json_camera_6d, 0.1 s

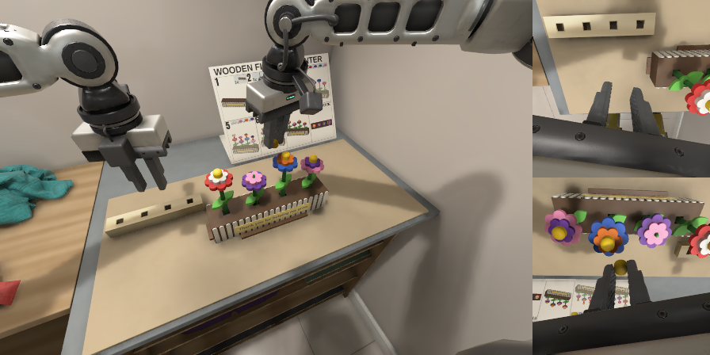R 16 -79 433, -9 62 78, -80 43 -43, 17. L -210 10 384, 0 72 70, 99 -9 9, 26. Base. Head -13 44. Camera 1285, 0 -72 -69
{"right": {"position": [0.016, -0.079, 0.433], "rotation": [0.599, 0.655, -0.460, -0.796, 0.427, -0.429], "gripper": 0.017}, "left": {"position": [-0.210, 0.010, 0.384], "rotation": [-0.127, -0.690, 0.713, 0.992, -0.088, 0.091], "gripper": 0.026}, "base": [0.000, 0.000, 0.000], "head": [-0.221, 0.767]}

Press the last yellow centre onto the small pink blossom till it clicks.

{"right": {"position": [-0.001, -0.048, 0.406], "rotation": [0.600, 0.651, -0.465, -0.796, 0.423, -0.433], "gripper": 0.000}, "left": {"position": [-0.210, 0.010, 0.385], "rotation": [-0.126, -0.690, 0.713, 0.992, -0.087, 0.091], "gripper": 0.026}, "base": [0.000, 0.000, 0.000], "head": [-0.222, 0.766]}
